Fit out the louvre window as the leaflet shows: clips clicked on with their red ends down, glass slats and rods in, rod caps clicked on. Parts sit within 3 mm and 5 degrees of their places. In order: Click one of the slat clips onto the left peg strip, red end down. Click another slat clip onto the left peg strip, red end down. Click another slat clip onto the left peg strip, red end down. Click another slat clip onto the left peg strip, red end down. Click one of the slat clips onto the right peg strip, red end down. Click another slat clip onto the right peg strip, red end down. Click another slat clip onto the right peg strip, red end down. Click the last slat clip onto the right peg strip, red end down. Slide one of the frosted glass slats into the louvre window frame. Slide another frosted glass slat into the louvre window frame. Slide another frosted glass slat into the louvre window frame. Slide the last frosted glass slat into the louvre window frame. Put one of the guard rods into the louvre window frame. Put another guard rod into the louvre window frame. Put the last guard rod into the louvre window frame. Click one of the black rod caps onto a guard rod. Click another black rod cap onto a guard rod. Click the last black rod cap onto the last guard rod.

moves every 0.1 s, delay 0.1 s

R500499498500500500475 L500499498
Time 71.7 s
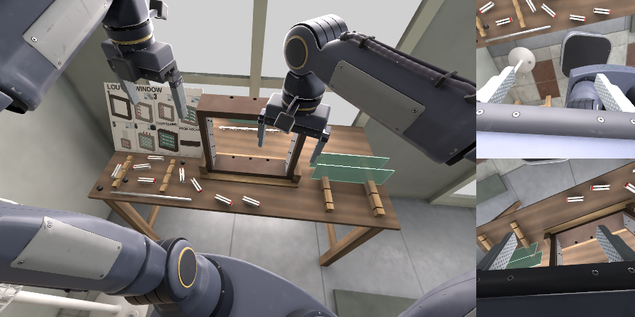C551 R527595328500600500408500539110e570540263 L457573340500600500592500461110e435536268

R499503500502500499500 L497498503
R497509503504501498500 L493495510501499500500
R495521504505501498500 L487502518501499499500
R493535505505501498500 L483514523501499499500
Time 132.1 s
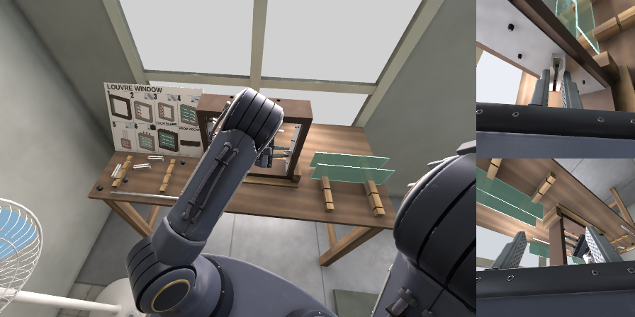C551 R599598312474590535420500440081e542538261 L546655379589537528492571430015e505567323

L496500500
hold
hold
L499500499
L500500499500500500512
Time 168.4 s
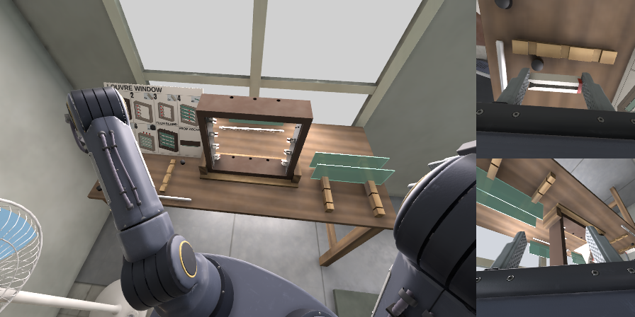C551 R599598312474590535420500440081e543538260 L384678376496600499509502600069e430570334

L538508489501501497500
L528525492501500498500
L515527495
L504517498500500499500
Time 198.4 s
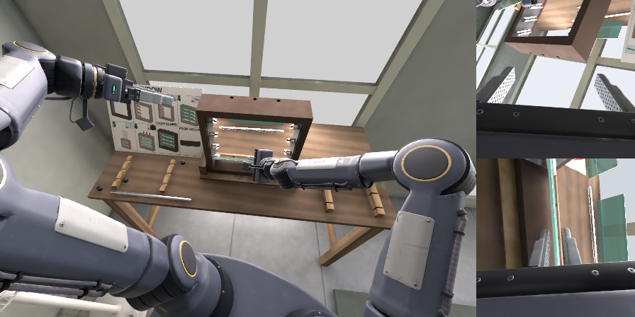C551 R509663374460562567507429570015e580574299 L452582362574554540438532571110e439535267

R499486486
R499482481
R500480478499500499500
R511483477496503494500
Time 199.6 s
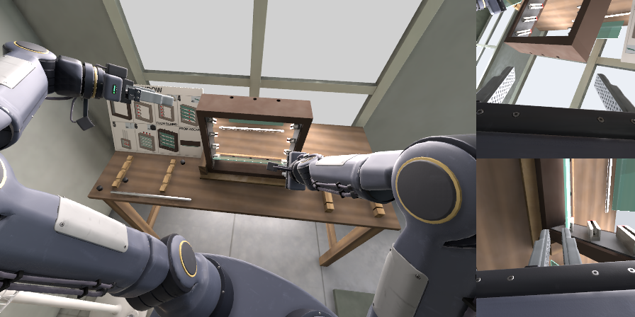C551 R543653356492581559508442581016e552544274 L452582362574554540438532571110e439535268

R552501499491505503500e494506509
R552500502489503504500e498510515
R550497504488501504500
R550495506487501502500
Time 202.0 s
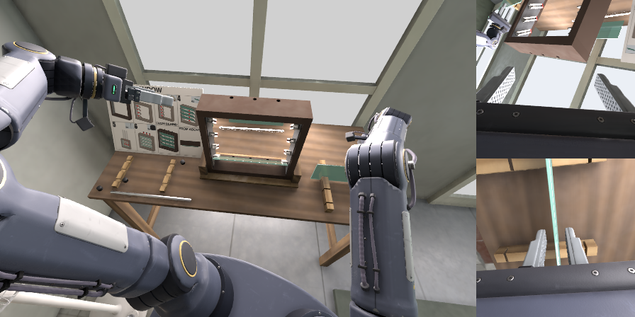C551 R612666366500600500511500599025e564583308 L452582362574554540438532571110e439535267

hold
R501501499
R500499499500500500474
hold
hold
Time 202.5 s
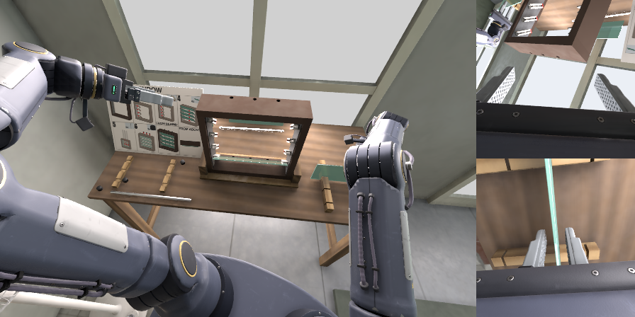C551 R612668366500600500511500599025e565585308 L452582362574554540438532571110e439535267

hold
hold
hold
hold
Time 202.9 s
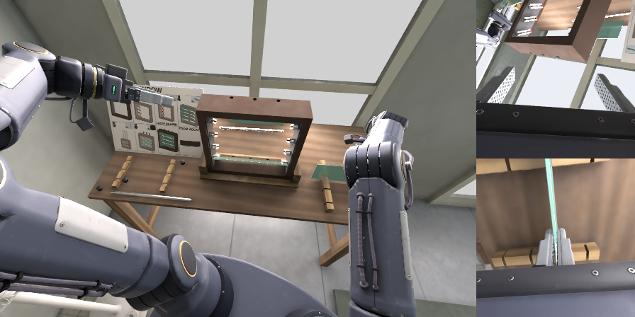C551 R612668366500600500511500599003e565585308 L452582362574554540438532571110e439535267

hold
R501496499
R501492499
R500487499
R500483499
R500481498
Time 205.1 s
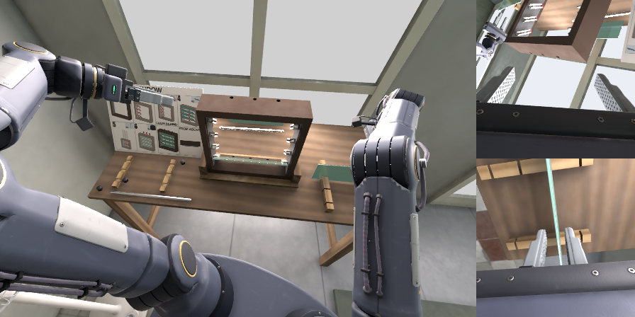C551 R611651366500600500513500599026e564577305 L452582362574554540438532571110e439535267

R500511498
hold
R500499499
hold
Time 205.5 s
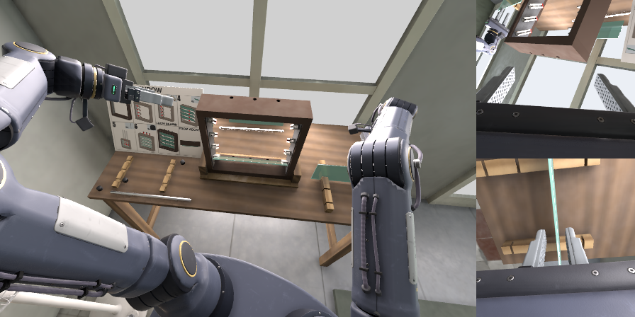C551 R611656366500600500511500599026e564579306 L452582362574554540438532571110e439535267

R501501499
R501508499
R500516499501500500500
R500521499
R500521499
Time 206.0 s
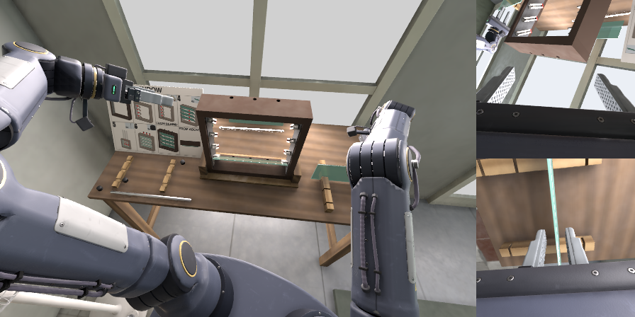C551 R611660366500600500511500599026e564581307 L452582362574554540438532571110e439535267

R500517499
R500511499
R500505499
hold
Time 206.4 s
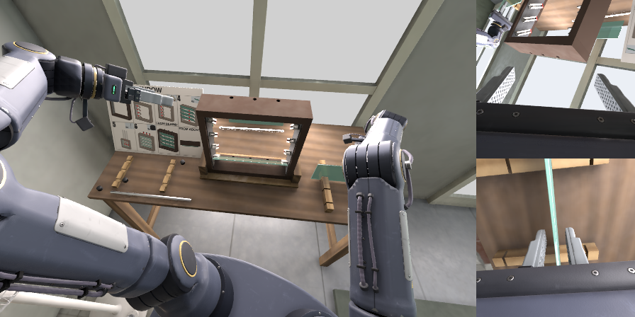C551 R611668366500600500511500599026e564584308 L452582362574554540438532571110e439535267

hold
R501499499500500500474
hold
hold
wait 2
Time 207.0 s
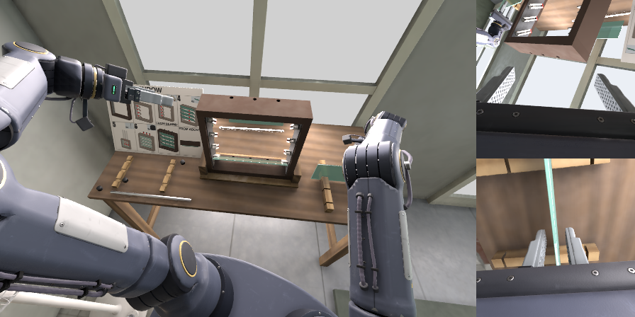C551 R611668366500600500511500599020e564584308 L452582362574554540438532571110e439535267

hold
R500499499
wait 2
R500496499
R500492499
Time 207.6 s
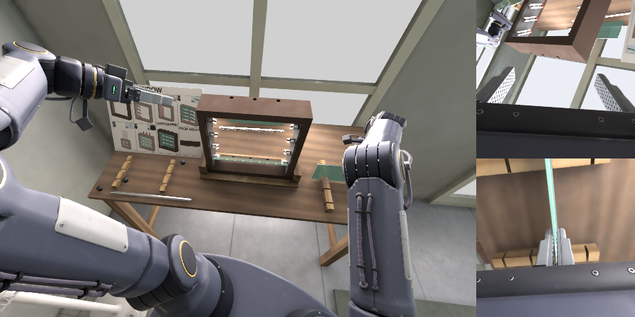C551 R611668366500600500511500599003e564584308 L452582362574554540438532571110e439535267

R500486499
R500483499
R500481499
R500480499500501501500
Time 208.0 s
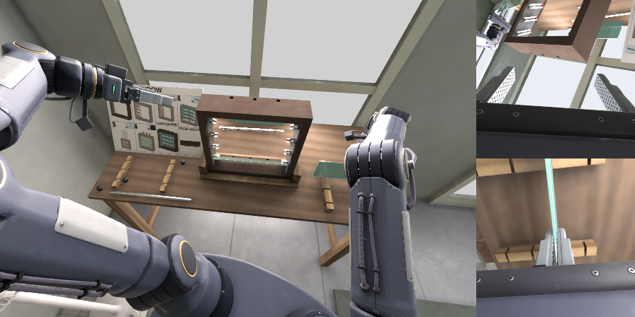C551 R611663366500600500511500599003e564582307 L452582362574554540438532571110e439535267

R499477498502507501500
R498475496504513501500
R495477493504516502500
R494482491504517503500
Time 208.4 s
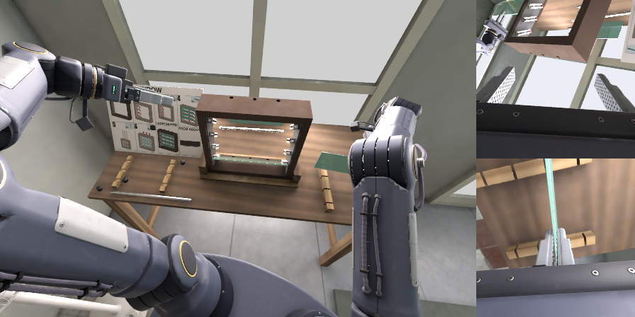C551 R610653365499600504525496597003e562577305 L452582362574554540438532571110e439535267

R493487491504517504500
R493490490504517505500
R492492489504517505500
R492494489503516505500
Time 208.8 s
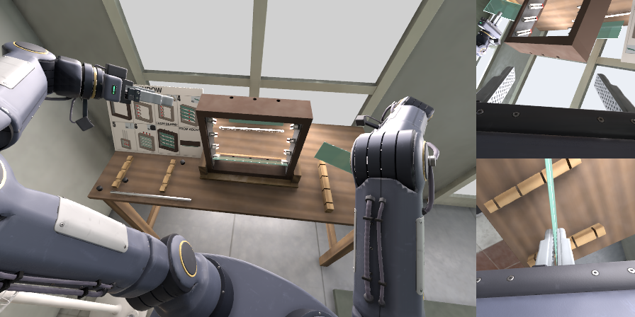C551 R607648361494599511549493587003e559569301 L452582362574554540438532571110e439535267

R491495489503517506500
R492497489503517506500
R490498489503516506500
R490498489503516506500
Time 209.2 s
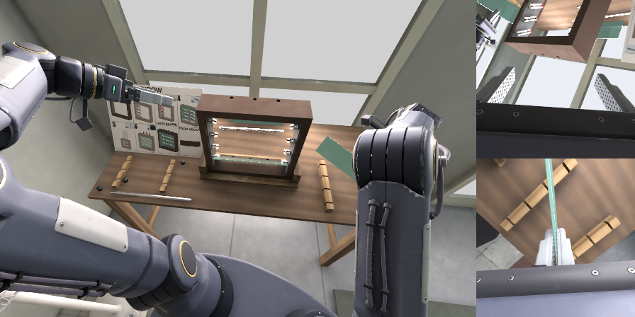C551 R603647357489598518571495571003e556563297 L452582362574554540438532571110e439535267

R490498489503516506500
R490499488502517507500
R489500489502517507500
R489501489502516507500
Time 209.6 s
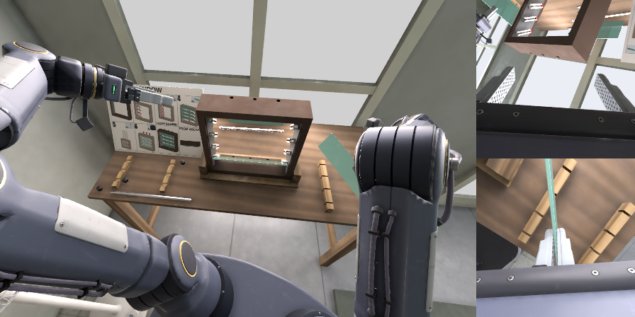C551 R598647353485596525587500550003e553559293 L452582362574554540438532571110e439535267

R489501489502516507500e493494494
R488501489502516508500
R487502489502516508500
R487502490502516508500
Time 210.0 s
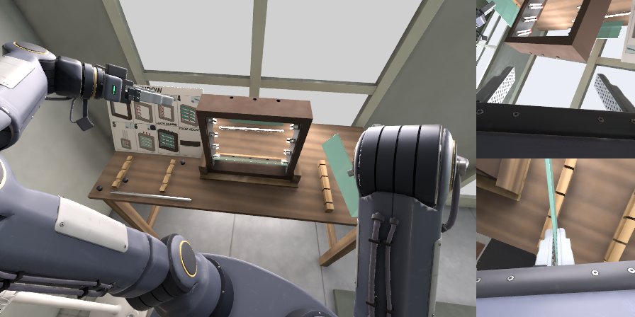C551 R593648349482593532596509528003e550555289 L452582362574554540438532571110e439535267

R488502490501516508500
R487502490501516508500
R486503491501516508500
R485503491502516509500
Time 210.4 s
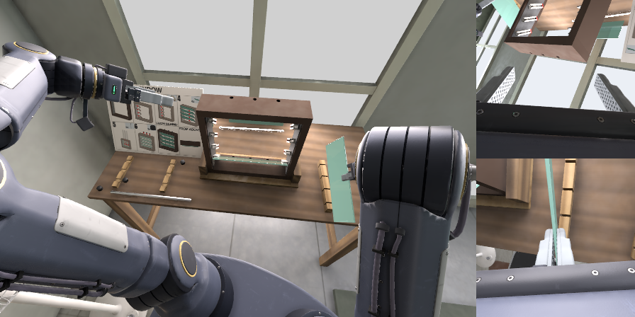C551 R587650345480590539598521503003e548552285 L452582362574554540438532571110e439535267

R486502491502515509500
R485502491501515509500e493496493
R483503493501516508500
R483503493501516508500
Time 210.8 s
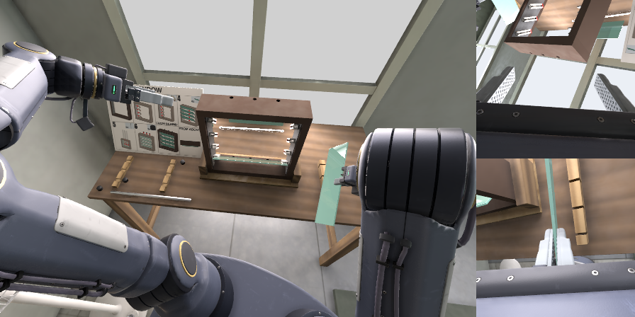C551 R581652342478586546592533481003e546549282 L452582362574554540438532571110e439535268

R483502493501515509500
R482502494502515509500
R480502495502516509500
R479501495501515509500
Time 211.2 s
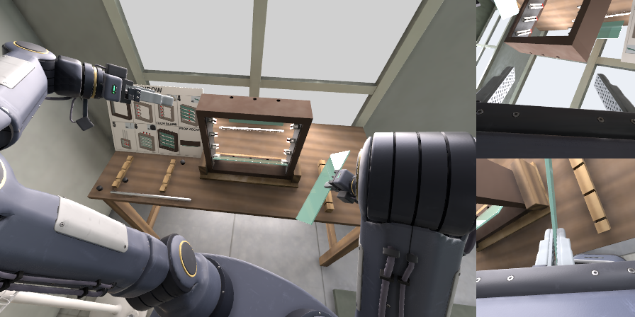C551 R573653340480582553580546460003e543547278 L452582362574554540438532571110e439535268

R479500496501515509500
R478499497502515508500e486497490
R476497498502515508500e483497489
R474496498501516509500
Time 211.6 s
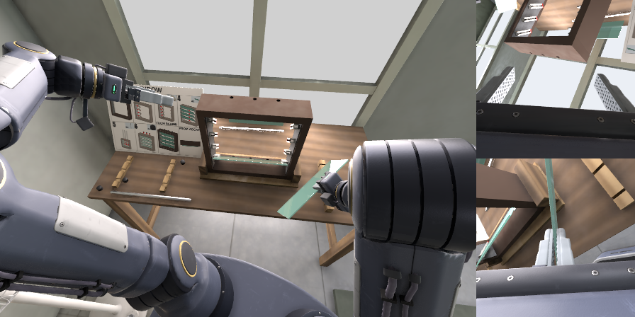C551 R563654339483579559562556444003e538545274 L452582362574554540438532571110e439535268

R472495499501516509500
R470493501502516508500
R468488503502515507500
R464484504502515508500
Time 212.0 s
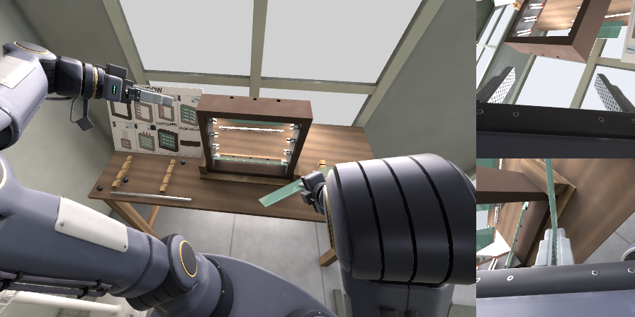C551 R550652340489576564538563432003e530544267 L452582362574554540438532571110e439535268

R461480507503515508500
R458477509503515507500
R458474511502514506500
R460472512502513505500
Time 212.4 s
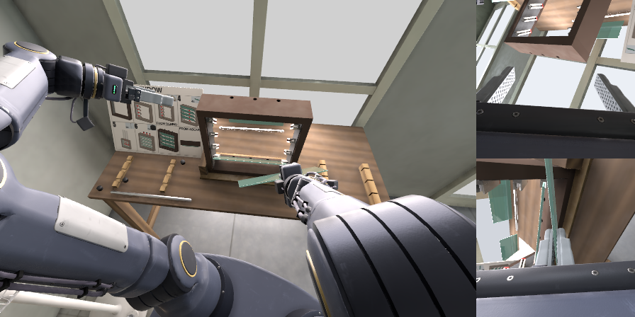C551 R535644343495573568517568429003e524541255 L452582362574554540438532571110e439535268

R460471515502512505500
R462473516502510504500
R467477516502508503500
R474483515502506502500
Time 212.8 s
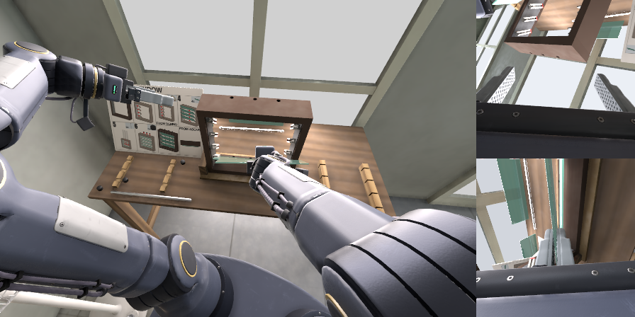C551 R515632351505572570497570429003e526539251 L452582362574554540438532571110e439535268

R483491514502504501500
R492497510501502501500
R497499505
R500499501
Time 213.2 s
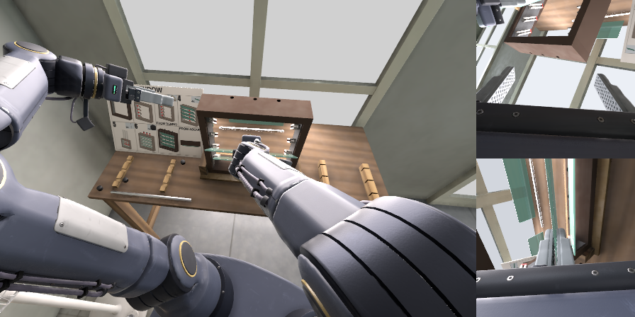C551 R509629356507571570492570430003e523541254 L452582362574554540438532571110e439535268

hold
hold
R502503504
R502507509501499500500
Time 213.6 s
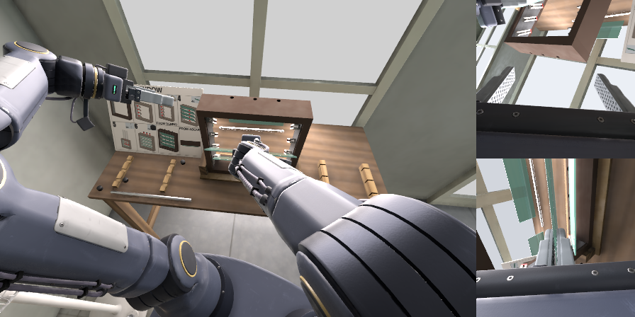C551 R509629357507571570492571430003e523541254 L452582362574554540438532571110e439535268

R502508510501498501500
R502507507
R503506506501499502500
R503505505
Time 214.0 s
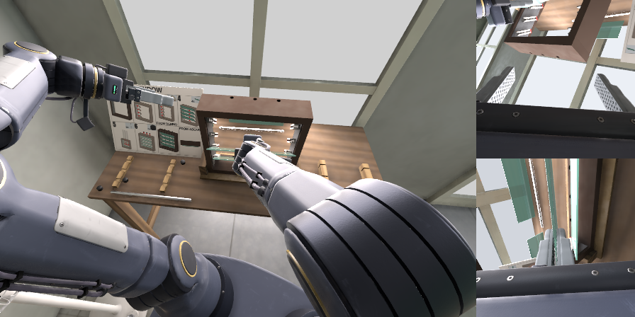C551 R510634361505571571492571430003e522544259 L452582362574554540438532571110e439535268

R505503503
R505501501
R503500500501501499500
R502501501500502497500
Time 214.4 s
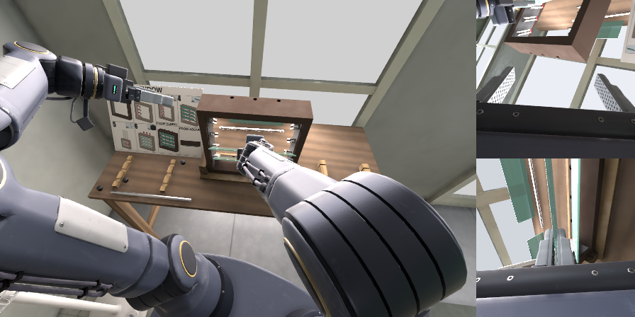C551 R511635363503570571492571430003e522545261 L452582362574554540438532571110e439535268

R501502503500503497500
R500503504500503497500
R501504504
R501505505
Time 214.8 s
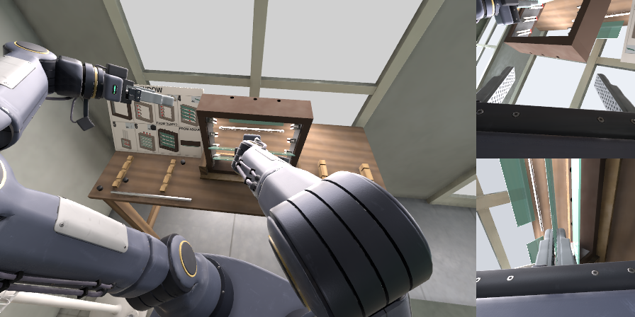C551 R510637365508571570492571430003e519546263 L452582362574554540438532571110e439535268

R501506506
R501506506
R501503503
hold
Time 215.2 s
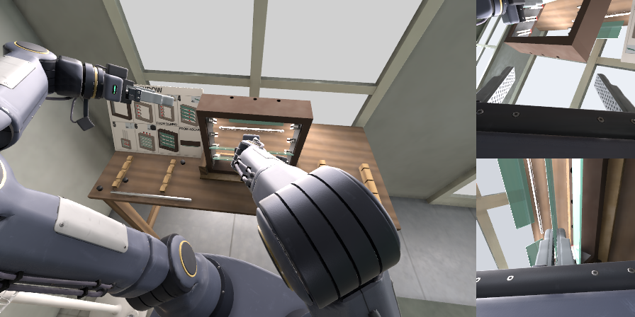C551 R510640367508571570492571430003e517549266 L452582362574554540438532571110e439535267

hold
R501505505
R502511511
R502512513
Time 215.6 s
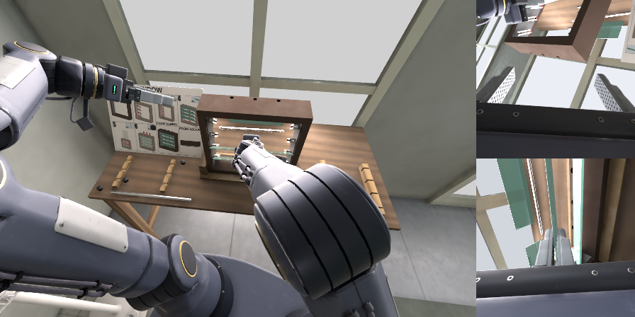C551 R511642369508571570492571430003e517550267 L452582362574554540438532571110e439535268

R502510510
R501508508
R501505505
R501502502
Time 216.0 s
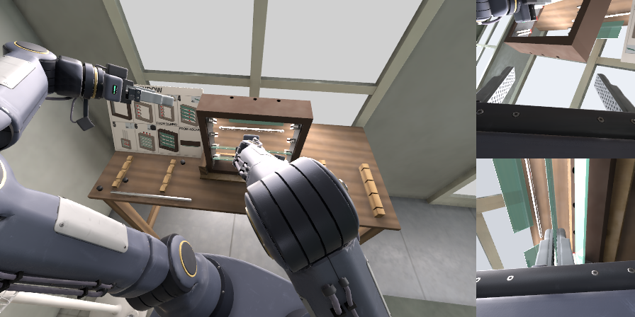C551 R511647374509571570492571430003e515555273 L452582362574554540438532571110e439535268

hold
hold
R501500501
R501500500500500500512
hold
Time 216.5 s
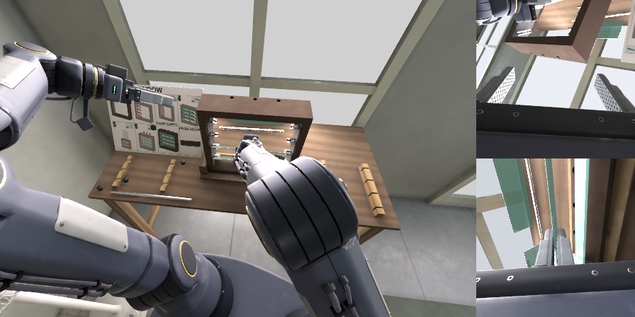C551 R511647374509571570492571430003e515555274 L452582362574554540438532571110e439535268

hold
hold
hold
hold
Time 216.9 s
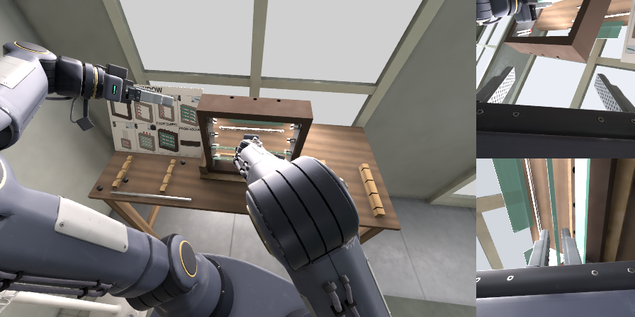C551 R511647374509571570492571430015e515555274 L452582362574554540438532571110e439535268

hold
hold
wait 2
R500493492
R499486486
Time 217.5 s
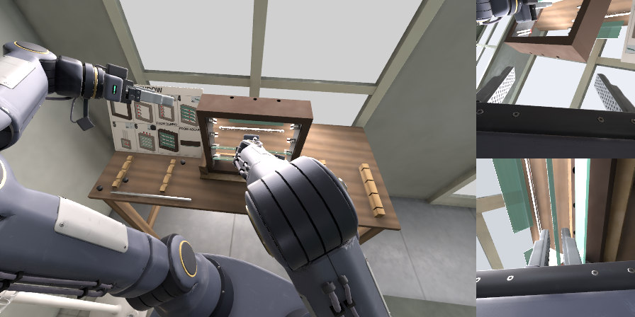C551 R511647374509571570492571430015e515555273 L452582362574554540438532571110e439535267

R498481481
R497480477
R489482471496501500500
R479486465492501499500
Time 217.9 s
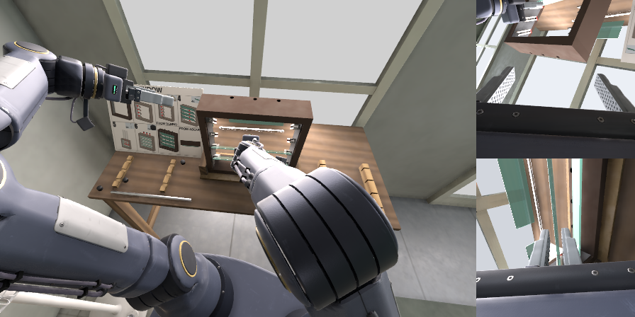C551 R510639365509571570492570429015e517549266 L452582362574554540438532571110e439535268

R471495465490501499500
R465503466489502499500
R463507467489503498500
R464506467489503497500
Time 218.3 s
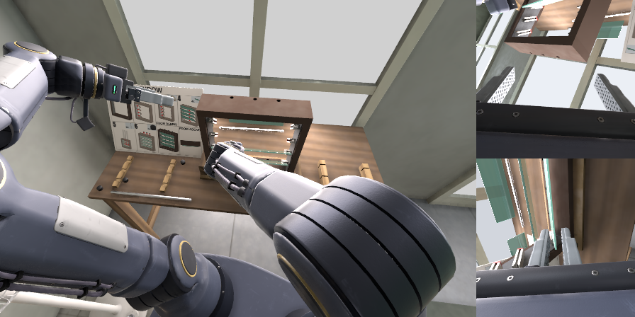C551 R496638351511580558491559420015e520545260 L452582362574554540438532571110e439535268

R466504470490503498500
R470503473491503499500
R475503478492503499500
R480502483494502499500
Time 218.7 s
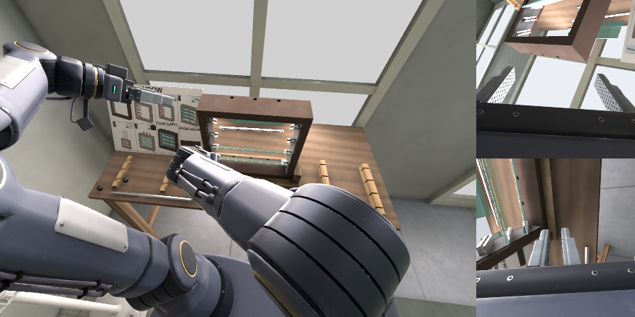C551 R482640339516588545489547413015e515547260 L452582362574554540438532571110e439535268

R489501490496501500500
hold
R501499499
hold
